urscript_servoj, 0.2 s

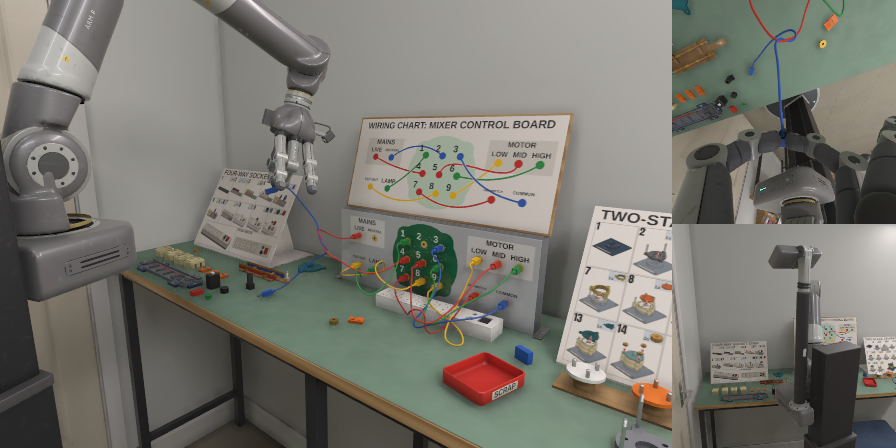R joints 17 17 -17 104 -23 92 69, 420 -222 289, -25 16 -95, -67 -74 5, 4, tips 0 -16 159, 30 125 157, 0 11 160, -30 116 164. Torso joints 824. Base. Camera -404 -715 416, 90 39 -22, 39 -92 -1
servoj([0.3026, 0.2997, -0.3003, 1.8180, -0.3953, 1.6048, 1.2059])
rq_move(248)
set_thumb([0.000, -0.016, 0.159])
set_index([0.030, 0.125, 0.157])
set_middle([0.000, 0.011, 0.160])
set_ring([-0.030, 0.116, 0.164])
set_torso([0.824])
set_base([0.000, 0.000, 0.0000])

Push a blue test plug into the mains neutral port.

servoj([0.3063, 0.2809, -0.3014, 1.7842, -0.4534, 1.7110, 1.1420])
rq_move(255)
set_thumb([0.000, -0.001, 0.149])
set_index([0.030, 0.126, 0.156])
set_middle([0.000, -0.010, 0.146])
set_ring([-0.030, 0.121, 0.160])
set_base([0.000, 0.000, 0.0004])
